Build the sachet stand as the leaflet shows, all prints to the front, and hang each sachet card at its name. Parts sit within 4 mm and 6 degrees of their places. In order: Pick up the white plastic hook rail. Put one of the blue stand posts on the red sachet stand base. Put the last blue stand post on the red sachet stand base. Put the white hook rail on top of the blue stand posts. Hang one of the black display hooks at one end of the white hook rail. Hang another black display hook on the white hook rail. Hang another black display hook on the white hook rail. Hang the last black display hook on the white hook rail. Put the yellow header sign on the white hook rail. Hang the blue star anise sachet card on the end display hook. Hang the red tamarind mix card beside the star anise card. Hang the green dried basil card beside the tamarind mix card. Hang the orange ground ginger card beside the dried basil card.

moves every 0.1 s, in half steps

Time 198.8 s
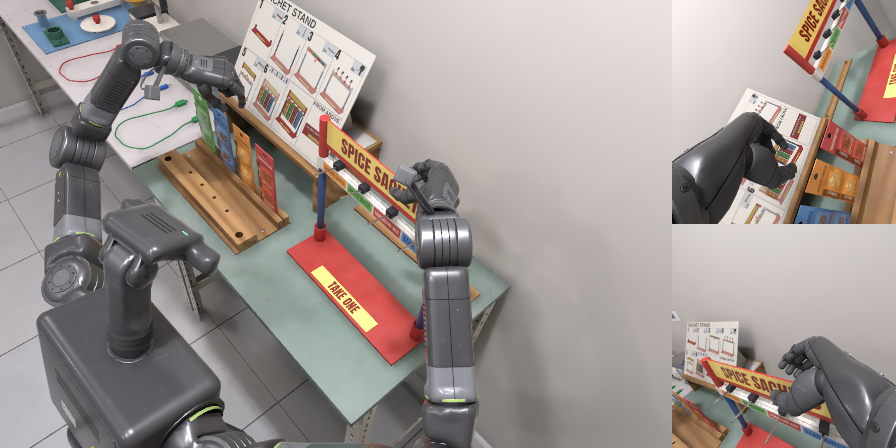C549 R536651407456562565569477568034t515522624i521572625m504571625r488571622l473573609e541675295 L448670484523594524404526493013t515473625i515434626m506457574r490460566l479461560e366689460

R524438461501492494500r500502500 L456546597448438502500e487510499
R546454431505484489500 L455548595450438501500
R562478405507478485500 L454548594451438503500
R577498390509474481500i500499500e507542451 L453546587455440502500
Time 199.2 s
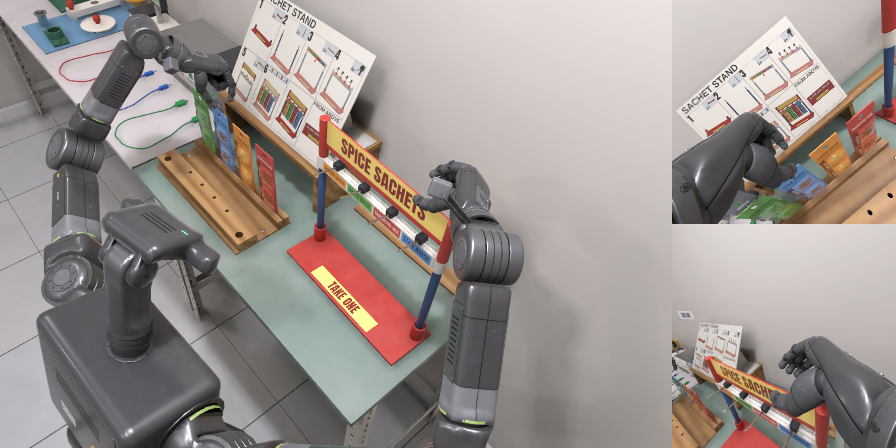C549 R546644394454563562559470575036t515521624i521573625m504572625r488573622l473575609e542677292 L439681502518598498417514447013t515473625i515434626m506457574r490460566l479461560e364691460

R579504390512474482500e505540455 L458542576460446502500
R579512393516474481500e505540462 L464532557470458502500
R577520394518474480500e506542471 L473524541478470501500
R574524404518474480500e503538480 L487510519490484502500
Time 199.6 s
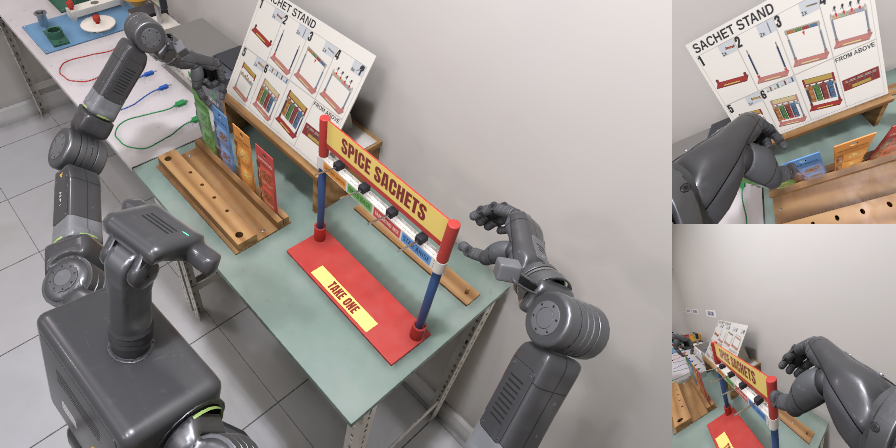C549 R561647373451563560541455580036t515521624i521572625m504572625r488573622l473575609e543685284 L432687512520597483434500425013t515473625i515434626m506457574r490460566l479461560e365692461

R566520417519478482500e505522489
R550516435514484485500e502516496 L499496498
R534512454512488489500 L498498497502500499500
R515506477
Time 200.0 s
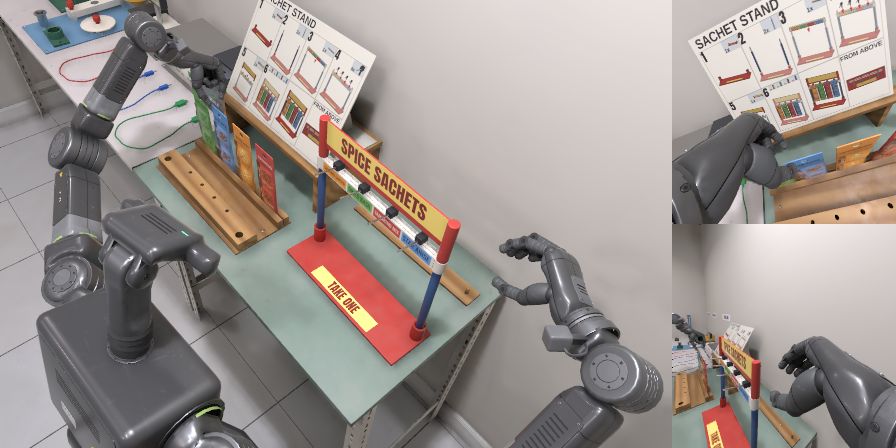C549 R570650362450561561528444578036t515521624i521572625m504572625r488573622l473575609e543688282 L432687512519597483435500424013t515473625i515434626m506457574r490460566l479461560e365691461

hold
hold
hold
hold
R499498498 L499512498t500495500i500506500
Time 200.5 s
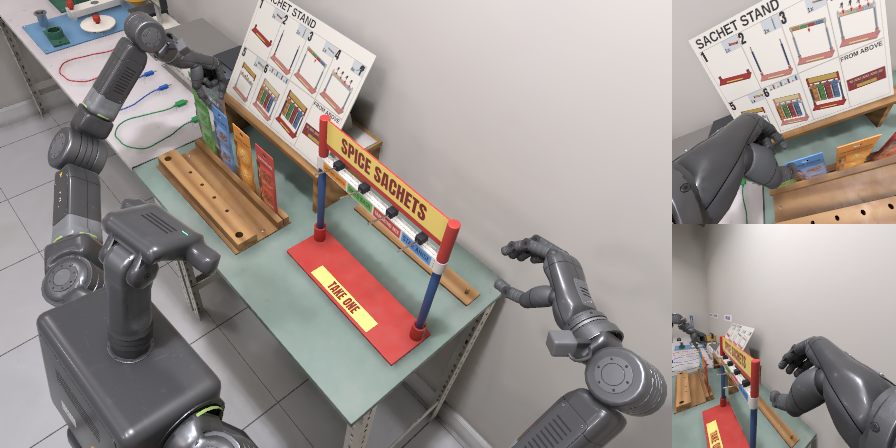C549 R571650361450561561527444578036t515521624i521572625m504572625r488573622l473575609e543689283 L432687512520597483435500424013t515473625i515434626m506457574r490460566l479461560e365691461

L500528500500502500500
L500540500t500495500i501507500
L499534498t500495500i501507500
L499522498t500495500i501506500
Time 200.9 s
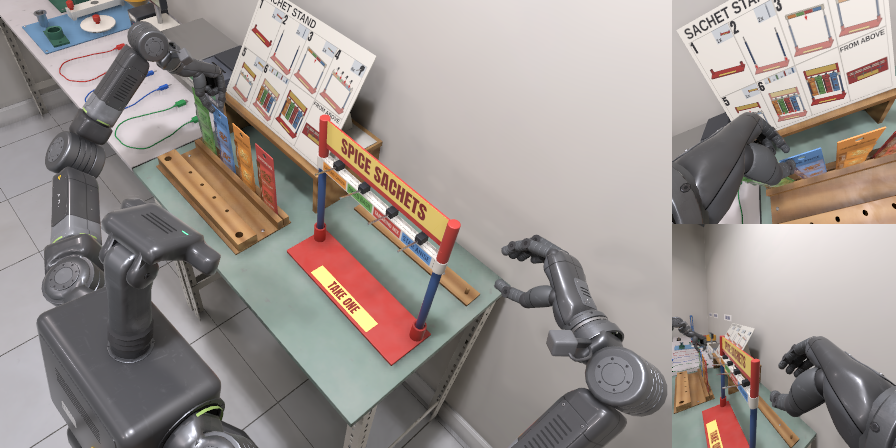C549 R571650361450562561528444578036t515521624i521572625m504572625r488573622l473575609e543689283 L433693513519597483434500425003t515467625i516441626m506457574r490460566l479461560e362695460

Lt500495500i501507500
Lt500495500i501506499
Lt500495500
Li500502500
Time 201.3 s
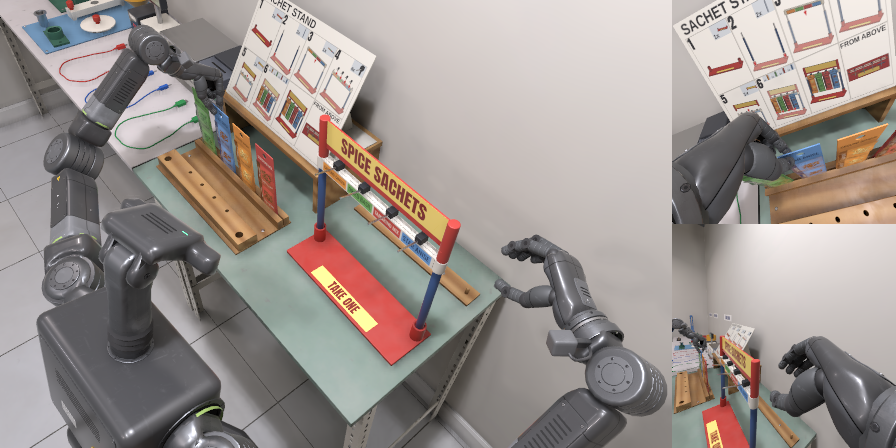C549 R571650361450561561528444578036t515521624i521572625m504572625r488573622l473575609e543689283 L432695513519597483434500425000t515462625i517448626m506457574r490460566l479461560e362695460

Lt500496498i500505498m500500499l500500499
Lt500494497i501509497m500500497r500500497l501500497
Li501507497
Lt501490497i501505498m500500497r500500497
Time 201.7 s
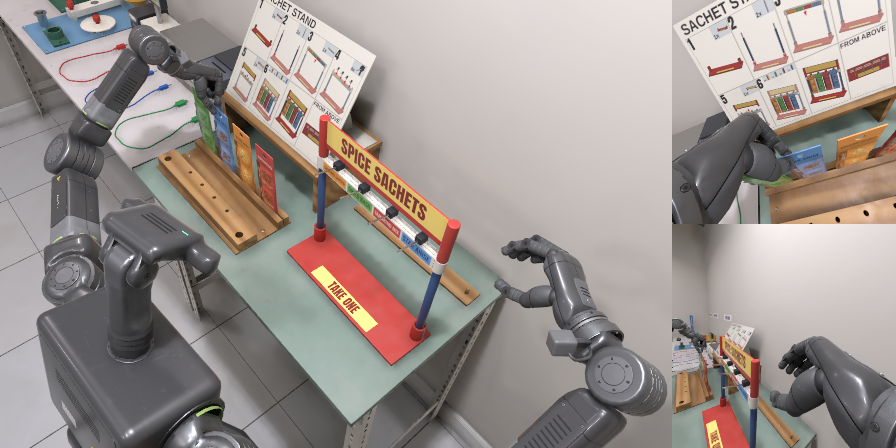C549 R571650361450561561528444578036t515521624i521572625m504572625r488573622l473575609e543689283 L433695513519597483434500425000t515463625i517451625m506457572r490460564l479461558e362695460

L499494498m500500497r500500497l500500497
L499478498m500500497
L498456497
L496434488503500500500m500500497r499499498l500499499
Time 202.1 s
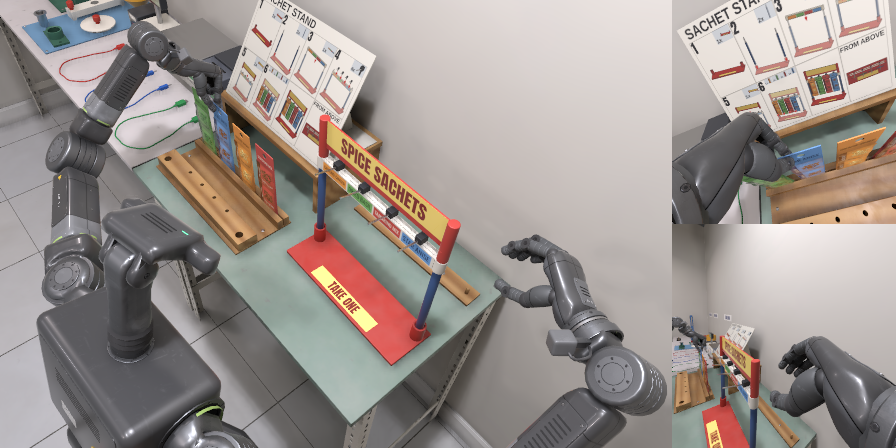C549 R571650362450562561528444578036t515521624i521572625m504572625r488573622l473575609e543689283 L432691513519597483434500425000t515463625i517451625m506457569r491460561l479461554e364694461

L495424472504500502500
L493432431507500503500
L496448393511498505500m500499499r500499499l500499499e469488487
L509464371511496505500e464494487
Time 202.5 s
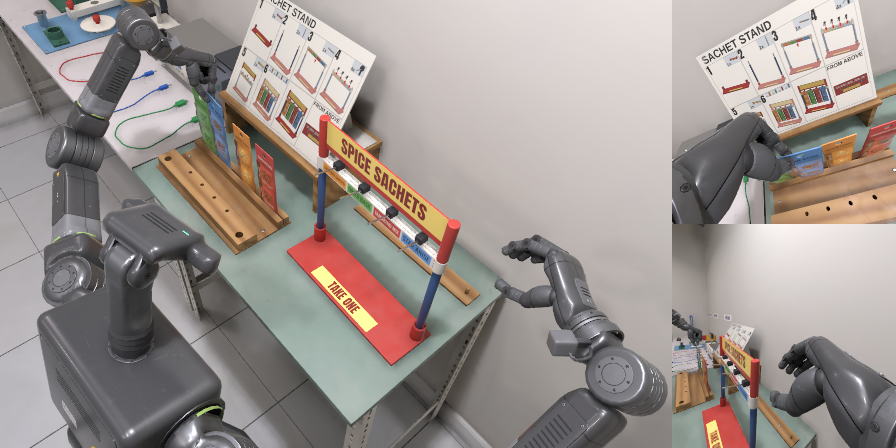C549 R571650361450561561528444578036t515521624i521572625m504572625r488573622l473575609e543689283 L432679501518598487434502425000t515463625i517451625m506456566r490459559l478460554e363689460

L529472367510494503500
L553478370507494500500
L569482376506494498500
L578484381505494497500
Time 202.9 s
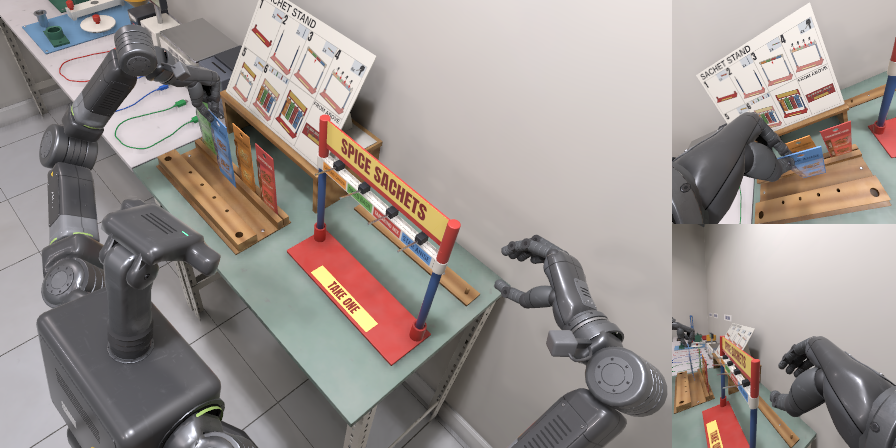C549 R571650361450561561528444578036t515521624i521572625m504572625r488573622l473575609e543689283 L440675477517598494438507422000t515463625i517451625m506456566r490459559l478459553e363686459

L583484385505496497500
L585484388505498497500e572454501
L589484391504498495500e570442492
L590486395e572436484
